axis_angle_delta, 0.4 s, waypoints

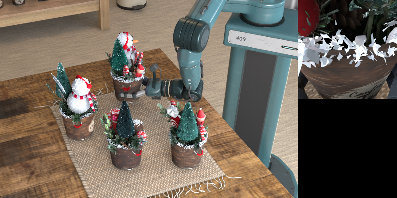R 300 -381 66, 14 -98 -12, -99 -14 0, 84, tips 0 -49 122, 10 50 123, -10 49 123. Camera 1567 178 1021, -76 -29 -59, -36 93 2

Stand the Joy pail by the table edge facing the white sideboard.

position: -14.5 5.2 -0.1; rotation: 0.01 -0.01 -1.00 20.2; gripper: 6.9; thumb: 0.0 3.0 -0.1; index: 0.0 -2.7 0.0; middle: 0.0 -2.6 0.0
